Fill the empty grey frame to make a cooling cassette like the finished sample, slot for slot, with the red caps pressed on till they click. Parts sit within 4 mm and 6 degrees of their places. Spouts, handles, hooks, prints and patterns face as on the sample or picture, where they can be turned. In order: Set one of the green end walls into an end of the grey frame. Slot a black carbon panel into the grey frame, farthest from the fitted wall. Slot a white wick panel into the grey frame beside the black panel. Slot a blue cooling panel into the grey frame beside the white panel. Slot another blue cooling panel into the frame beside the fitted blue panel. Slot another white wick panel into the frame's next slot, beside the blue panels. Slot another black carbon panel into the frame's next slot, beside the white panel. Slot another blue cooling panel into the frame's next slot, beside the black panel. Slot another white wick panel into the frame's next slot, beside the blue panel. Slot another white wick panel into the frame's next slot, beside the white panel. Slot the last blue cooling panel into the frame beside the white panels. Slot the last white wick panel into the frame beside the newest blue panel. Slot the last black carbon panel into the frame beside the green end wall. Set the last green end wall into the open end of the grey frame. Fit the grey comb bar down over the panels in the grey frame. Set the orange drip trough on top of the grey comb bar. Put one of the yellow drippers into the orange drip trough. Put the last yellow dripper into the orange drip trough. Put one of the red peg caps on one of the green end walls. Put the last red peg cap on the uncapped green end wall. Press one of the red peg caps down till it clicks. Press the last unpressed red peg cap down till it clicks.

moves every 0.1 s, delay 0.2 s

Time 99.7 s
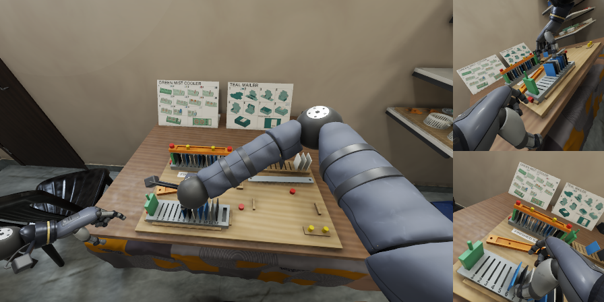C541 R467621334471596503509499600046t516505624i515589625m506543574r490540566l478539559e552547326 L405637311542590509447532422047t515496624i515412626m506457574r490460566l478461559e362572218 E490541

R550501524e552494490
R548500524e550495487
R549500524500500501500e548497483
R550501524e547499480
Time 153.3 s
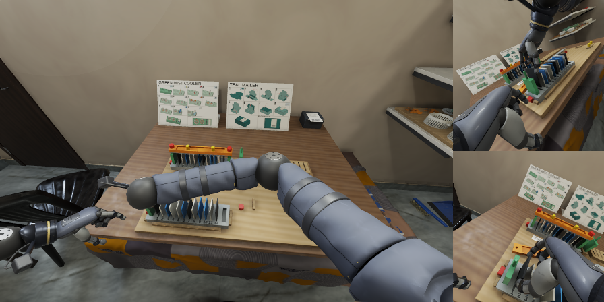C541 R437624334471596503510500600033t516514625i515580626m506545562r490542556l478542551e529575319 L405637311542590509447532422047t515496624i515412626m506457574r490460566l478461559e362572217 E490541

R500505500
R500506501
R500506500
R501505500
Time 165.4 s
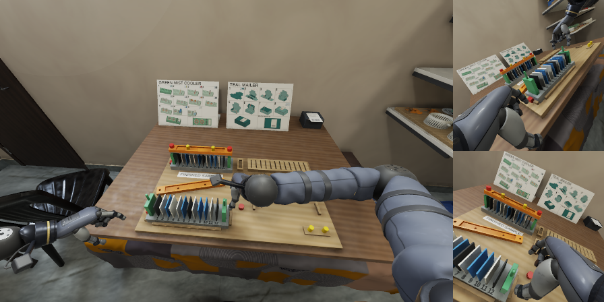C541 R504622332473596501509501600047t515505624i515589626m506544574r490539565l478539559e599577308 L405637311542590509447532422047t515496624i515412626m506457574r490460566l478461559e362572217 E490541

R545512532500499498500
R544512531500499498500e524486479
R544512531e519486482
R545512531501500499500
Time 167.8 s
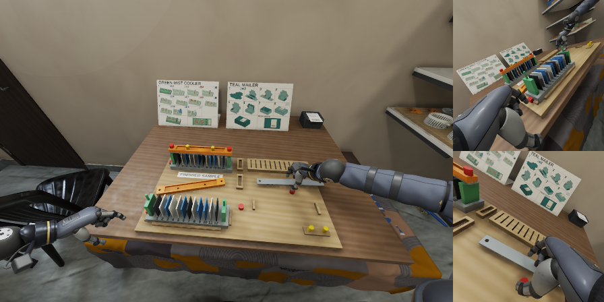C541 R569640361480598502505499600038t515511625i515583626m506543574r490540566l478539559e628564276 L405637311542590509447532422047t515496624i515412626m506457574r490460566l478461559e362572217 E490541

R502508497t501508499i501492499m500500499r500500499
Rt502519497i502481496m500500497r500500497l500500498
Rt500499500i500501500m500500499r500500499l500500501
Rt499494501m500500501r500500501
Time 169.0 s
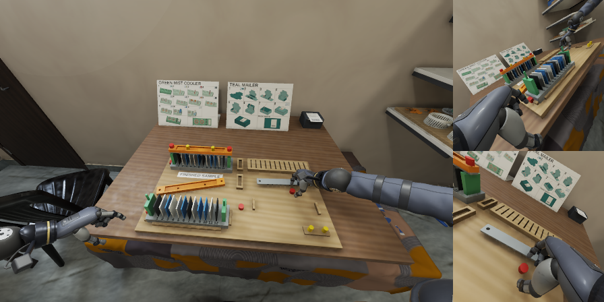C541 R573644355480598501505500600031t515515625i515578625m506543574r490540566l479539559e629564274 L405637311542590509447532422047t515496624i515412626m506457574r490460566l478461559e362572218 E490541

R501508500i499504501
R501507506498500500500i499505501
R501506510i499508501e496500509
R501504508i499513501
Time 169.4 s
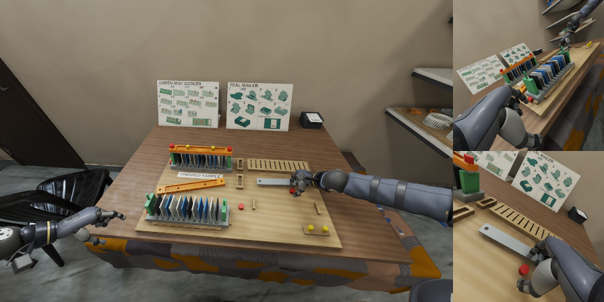C541 R573646357480598503505498600028t515515625i516573625m506543574r490540566l479539559e629565275 L405637312542590509447532422047t515496624i515412626m506457574r490460566l478461559e362572218 E490541

R501504502i499516502
R501499498i499514501
R501493497i499513501
R500493499
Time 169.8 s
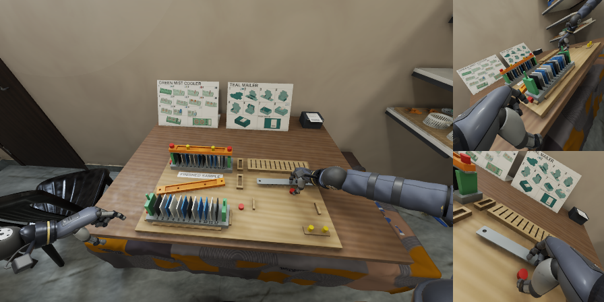C541 R573645359480598502505499600029t515515625i515574625m506543574r490540566l479539559e628564277 L405637311542590509447532422047t515496624i515412626m506457574r490460566l478461559e362572218 E490541

Ri500496500
Ri500493500
Ri500493500
hold
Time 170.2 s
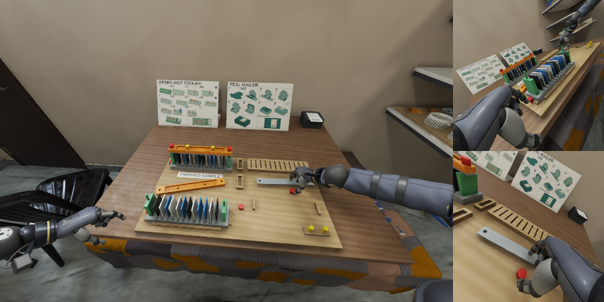C541 R573643358480598501505500600035t515515625i514586626m506543574r490540566l479539559e628563275 L405637311542590509447532422047t515496624i515412626m506457574r490460566l478461559e362572217 E490541

Rt500503500i500497500
Ri501496499
Rt501513498i502486498m500500498r500500498l500500498
Rt500502499i500496499m500500499r500500499l500499500
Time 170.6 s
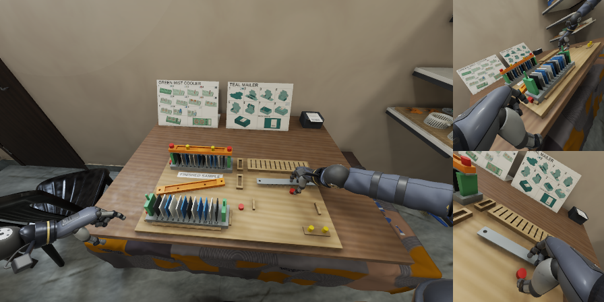C541 R573643358480598501505500600031t515515625i514579626m506543574r490540566l479539559e628563275 L405637311542590509447532422047t515496624i515412626m506457574r490460566l478461559e362572217 E490541

R500500501t501512498i501488498m500500498r500500498l500500499
R500500506t500495501i499506501m500500501r500500501l500500501
R500500512
R500500516
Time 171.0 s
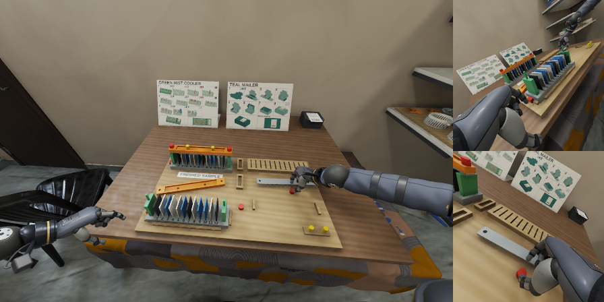C541 R573643358480598501505500600018t515523623i516569624m506543573r490540565l479539559e628563276 L405637311542590509447532422047t515496624i515412626m506457574r490460566l478461559e362572217 E490541

R501501518m500500501
R501503518
R501506516
R500510510
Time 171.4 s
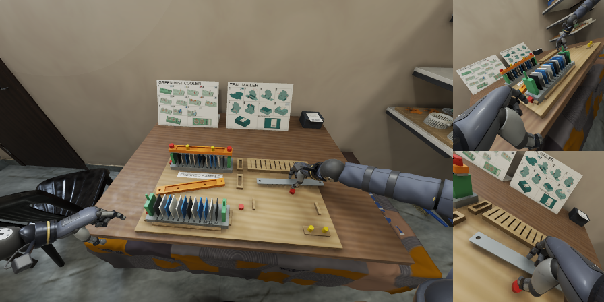C541 R573644365480598501505500600026t515519625i515575625m506543574r490540566l479539559e626565279 L405637311542590509447532422047t515496624i515412626m506457574r490460566l478461559e362572217 E490541

R501512503
R500508500
hold
R500500500
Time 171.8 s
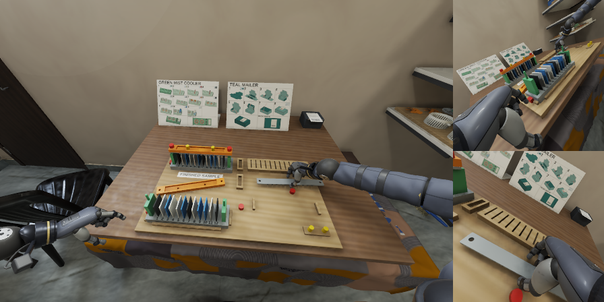C541 R573648368480598501505500600026t515519625i515576625m506543574r490540566l479539559e624567283 L405637311542590509447532422047t515496624i515412626m506457574r490460566l478461559e362572217 E490541

hold
Rt500505500i500495500
Rt500513500i500488500
Rt500509500i501487500
Rt500502499i500498499
Rt500506497i501494497m500500497r500501498l500500498
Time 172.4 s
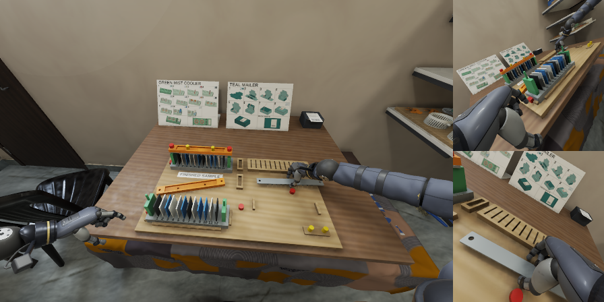C541 R573648369480598501505500600023t515520625i515573626m506543574r490540566l479539559e624568283 L405637311542590509447532422047t515496624i515412626m506457574r490460566l478461559e362572217 E490541

Rt501514496i502489496r500500497
Ri502488496m500500497l501500497
Rt502516496i502485496m500500497r500500497
Rm500500497r500500497l501501498
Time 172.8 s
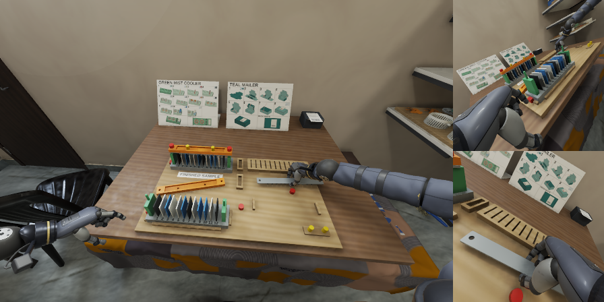C541 R573648368480598501505500600016t515525624i515568625m506543573r490541565l479539558e624568283 L405637311542590509447532422047t515496624i515412626m506457574r490460566l478461559e362572217 E490541

Rm500500497r500500497l501500498
Rm500500497r500500497l500500498
R500498500
R498491499m500500497r500501497l500500498
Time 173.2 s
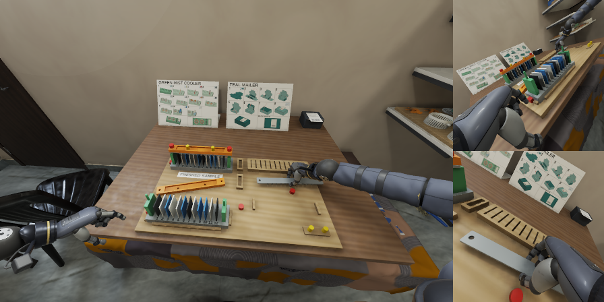C541 R573648368480598501505500600015t515526624i516568625m506544569r490540561l479540556e624568283 L405637311542590509447532422047t515496624i515412626m506457574r490460566l478461559e362572217 E490541

R494484497
R481481493500501500500m500500497l500501498
R466481487m500501498r499501499
R455482484
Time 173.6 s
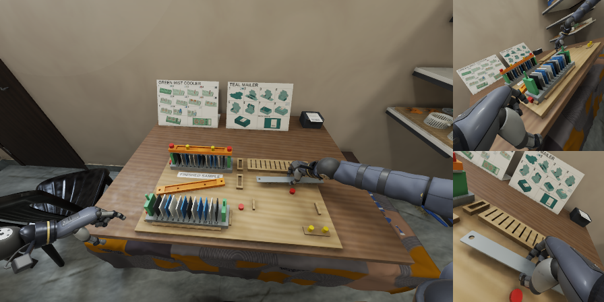C541 R572645368480598501505500600015t515526624i516568625m506544565r491541558l479540553e624567282 L405637311542590509447532422047t515496624i515412626m506457574r490460566l478461559e362572217 E490541

R453482483500501500500e491501514
R452482483m500501499r500501499l500501499
R452482483
R452483483
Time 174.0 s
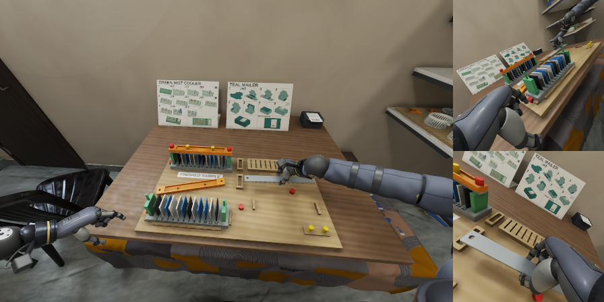C541 R555637362480598501506500600015t515526624i516568625m506544563r490542557l478541552e622567286 L405637311542590509447532422047t515496624i515412626m506457574r490460566l478461559e362572217 E490541

R453483483499501500500
R452483483
R452483483500501500500e471505528
R452482483e467503529
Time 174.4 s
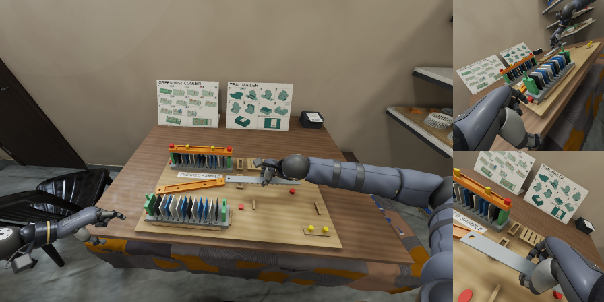C541 R535629355480598501507500600015t515526624i516568625m506545562r490542556l478541551e615570295 L405637311542590509447532422047t515496624i515412626m506457574r490460566l478461559e362572217 E490541

R453482482e462502529
R453483482499501500500
R453483483
R452483483
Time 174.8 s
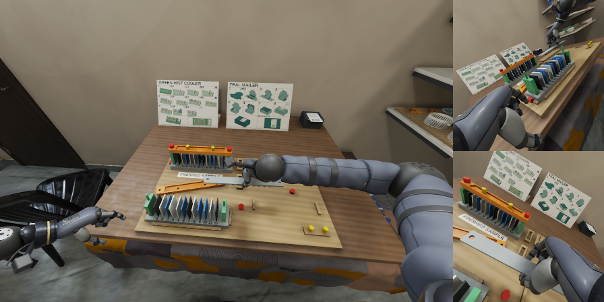C541 R514622348480598502508500600015t515526624i516568625m506545562r490542556l478541551e602572307 L405637311542590509447532422047t515496624i515412626m506457574r490460566l478461559e362572217 E490541

R452482483e449499522
R453482482500501499500e448495520
R453483482e446495516
R452485482500501500500e445497511
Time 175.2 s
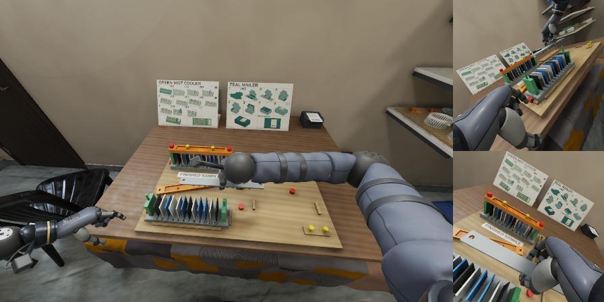C541 R496615342480598501509501600015t515526624i516568625m506545562r490542556l478541551e582573318 L405637311542590509447532422047t515496624i515412626m506457574r490460566l478461559e362572217 E490541

R453489483e448497507
R460504486
R469519489500501500500
R483525493
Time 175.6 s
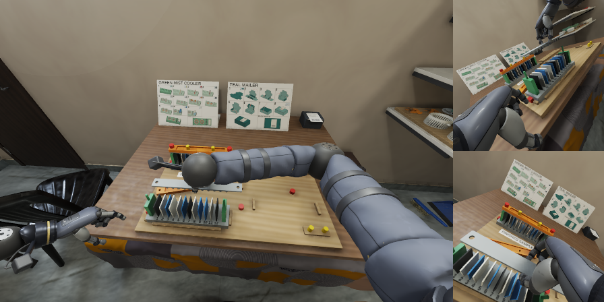C541 R476609335481598501511501599015t515526624i516568625m506545562r490542556l478541551e559571323 L405637311542590509447532422047t515496624i515412626m506457574r490460566l478461559e362572217 E490541

R494522497
R500513499
hold
hold
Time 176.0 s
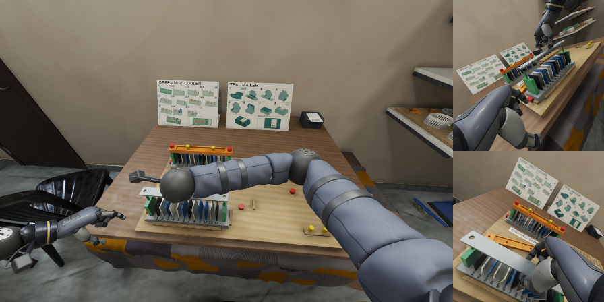C541 R464616331482598502512501599015t515526624i516568625m506545562r490542556l478541551e549576322 L405637311542590509447532422047t515496624i515412626m506457574r490460566l478461559e362572217 E490541

hold
R500500500
R500502501
R500504501499500500500
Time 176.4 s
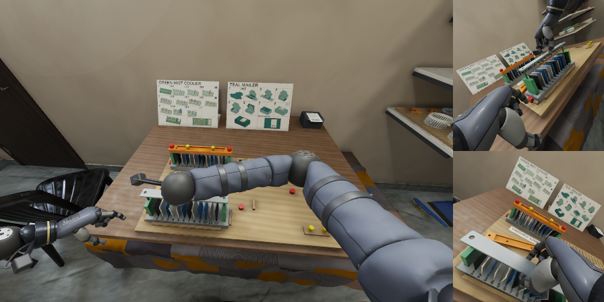C541 R464618331481598502512501599015t515526624i516568625m506545562r490542556l478541551e549577322 L405637311542590509447532422047t515496624i515412626m506457574r490460566l478461559e362572217 E490541

R500505500
R500505500
R500506500t503516496r500501500
R500506500
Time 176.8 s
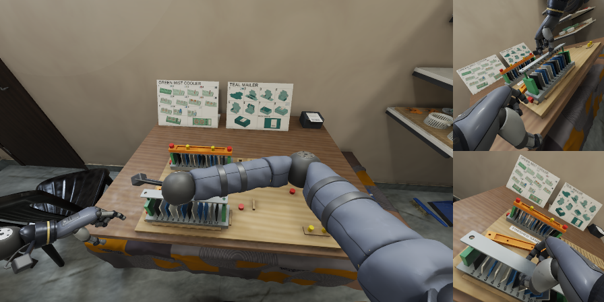C541 R464619331481598501512501599015t515526624i516568625m506545562r490542556l478541551e549578322 L405637311542590509447532422047t515496624i515412626m506457574r490460566l478461559e362572217 E490541

R500505500
R500505500
R501505500
R501506500
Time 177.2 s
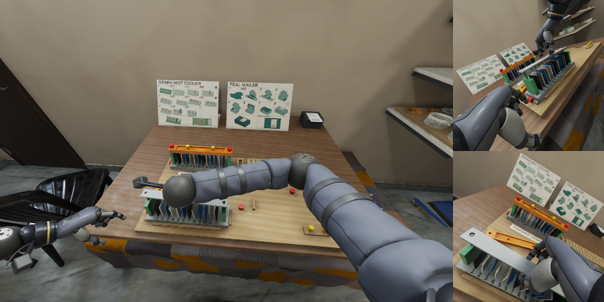C541 R464622331481598501512501599015t516526624i516568625m506545562r490543556l478541551e549579321 L405637311542590509447532422047t515496624i515412626m506457574r490460566l478461559e362572217 E490541

R500506500e500499500
R500506500
R500500500
R500499500
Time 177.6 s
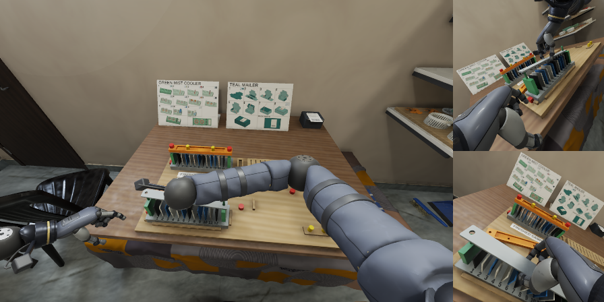C541 R464624331481598501512501599015t516526624i516568625m506545562r490543556l478541551e550580321 L405637311542590509447532422047t515496624i515412626m506457574r490460566l478461559e362572218 E490541

Rt501514496
hold
hold
hold
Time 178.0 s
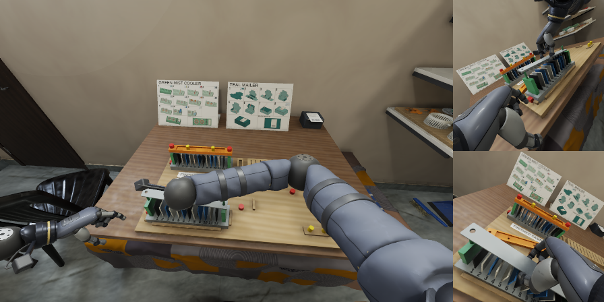C541 R464624331481598501512501599013t517528624i516567624m506545562r490543556l478541551e550580321 L405637311542590509447532422047t515496624i515412626m506457574r490460566l478461559e362572217 E490541

R500500500
R500503500
R500505500
R501505500
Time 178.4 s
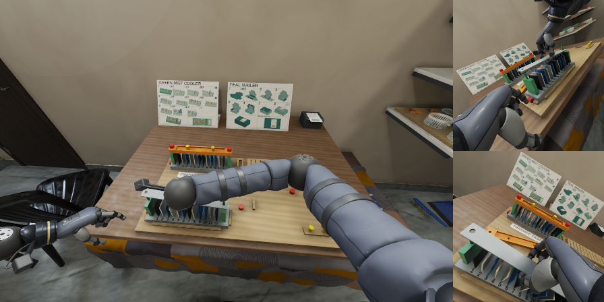C541 R464624331481598501512501599013t517528624i516567624m506545562r490543556l478541551e550580321 L405637311542590509447532422047t515496624i515412626m506457574r490460566l478461559e362572218 E490541

R501507500
R500507500
R500506500
R500508499
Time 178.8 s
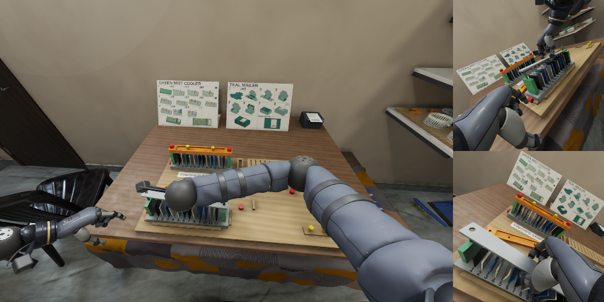C541 R464626331481598501512501599010t517530623i516564624m506545562r490543556l478541551e550581321 L405637311542590509447532422047t515496624i515412626m506457574r490460566l478461559e362572218 E490541

R500499500
Rt500511497i501489497
hold
hold
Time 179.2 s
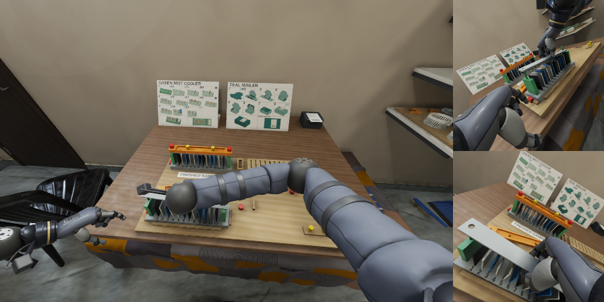C541 R464628331481598501512501599003t517534622i517559623m506545562r490543556l478541551e550582320 L405637311542590509447532422047t515496624i515412626m506457574r490460566l478461559e362572217 E490541

Rt500510497i501492498
hold
R500497500t500511497i501491498
R501491500
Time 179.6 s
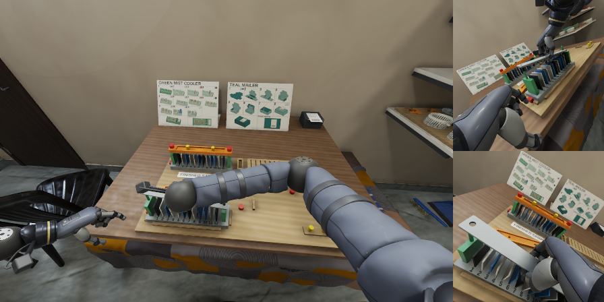C541 R464627331481598501512501599002t517535622i516559623m506545562r490543556l478541551e550581321 L405637311542590509447532422047t515496624i515412626m506457574r490460566l478461559e362572218 E490541

R501485500i501490497
R500483500
R500486500i502489497
R500492499t501511497
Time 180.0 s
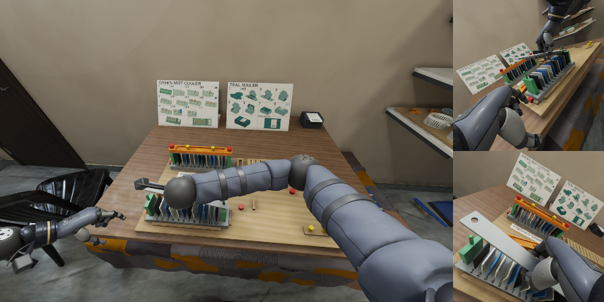C541 R464622331481598501512501599001t516536622i516558624m507545562r490543556l478541551e550580321 L405637311542590509447532422047t515496624i515412626m506457574r490460566l478461559e362572218 E490541

hold
R500499500
hold
hold
R500500500
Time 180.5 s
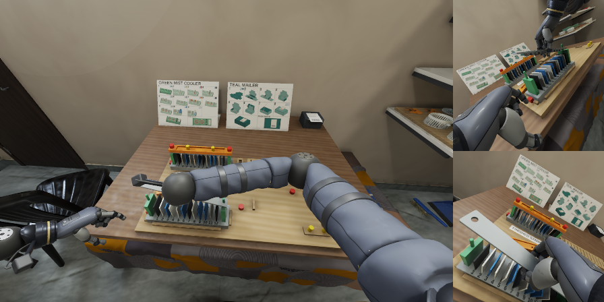C541 R464620331481598501512501599001t516536623i516558624m507545562r490543556l478541551e549578321 L405637311542590509447532422047t515496624i515412626m506457574r490460566l478461559e362572217 E490541

R500502500
R500503500499499499500
R500504499498499499500
R500504499498499499500t501510498i501490497
R500505500498499499500
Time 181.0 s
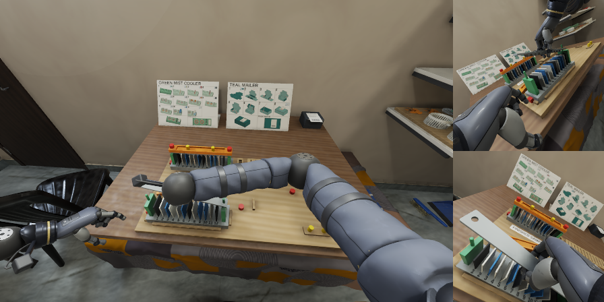C541 R464621331482598500511502599001t516536623i516558624m507545562r490543556l478541551e549579321 L405637311542590509447532422047t515496624i515412626m506457574r490460566l478461559e362572217 E490541

R499504500498499498500t501509497i501491497
R499504499t501506498i501494498
R499503499499500498500t500503499i500497499
R500503500498500497500t500502500m500500501
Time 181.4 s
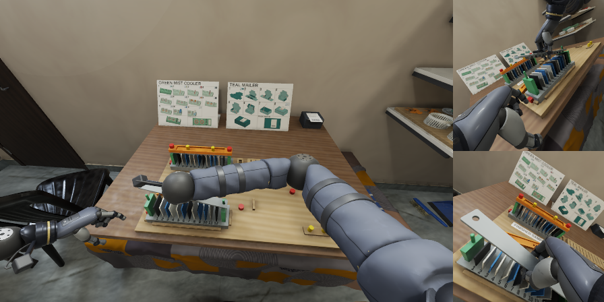C541 R464623331484599497510505599001t516536623i516558624m507545562r490543556l478541551e549579321 L405637311542590509447532422047t515496624i515412626m506457574r490460566l478461559e362572217 E490541

R500503500498499496500t500505499i501495499
R500503500498499496500t500507498i501493498
R499503499498500497500t501506498i501494498
R499502500498500497500t500504499i500496499e495496501
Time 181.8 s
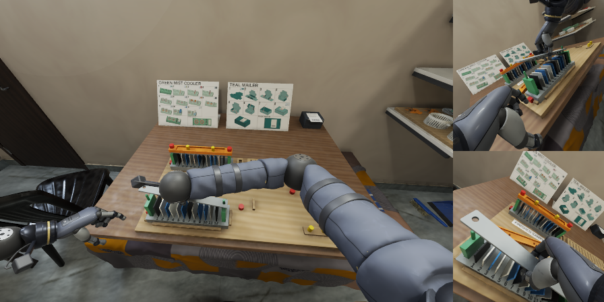C541 R464624330489599494509507599002t516535623i516559624m507545563r490543556l478541551e547579321 L405637311542590509447532422047t515496624i515412626m506457574r490460566l478461559e362572217 E490541

R500503499498499496500t500503500i500497500l500500501
R500502500498499495500t501506499i501494499m500499501r500500501
R500502500498500495500t501505499
R500502500498500495500t500504499i500495499
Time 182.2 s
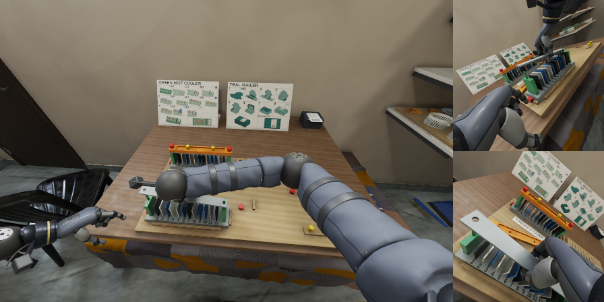C541 R464625330494599491509510599003t516535624i516560625m507545563r490543556l478541551e545578321 L405637311542590509447532422047t515496624i515412626m506457574r490460566l478461559e362572217 E490541

R499503499498499495500t500502499i500496499m500500501
Rt500501500i500497500m500500502r500499501l501499501
Ri500498499m500500503r500499502l501499502
Rt500501500m500500504r500499503l501499503
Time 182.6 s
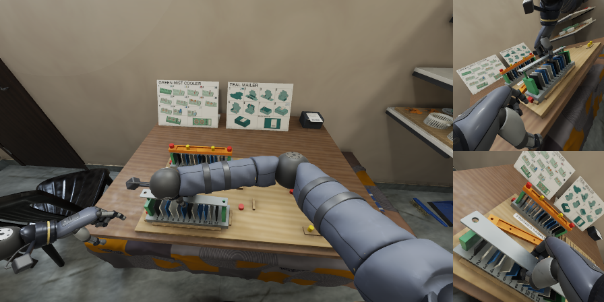C541 R464627330501599488509512599003t516535624i516560625m507544564r490543557l478541552e542577321 L405637311542590509447532422047t515496624i515412626m506457574r490460566l478461559e362572217 E490541

Rm500500504r500499503
Rt500501500i500499500r500499503l500499502
R501500501m500500503l500499502
R501500501500500499500r500499502
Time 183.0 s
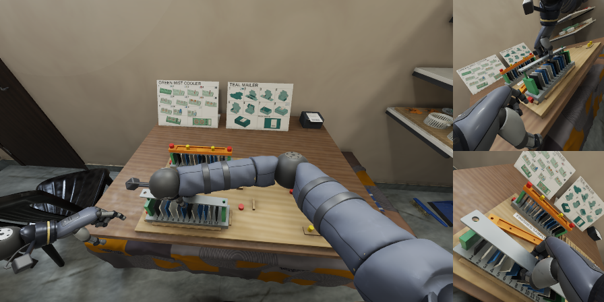C541 R464627330501599488509512599003t516534624i516560625m507544568r490541561l479540555e541577321 L405637311542590509447532422047t515496624i515412626m506457574r490460566l478461559e362572217 E490541

R501501501l501500502
R501501500500500499500t500501500
R501502500500501498500m499500501r500500501
R500503499500501498500i500499500
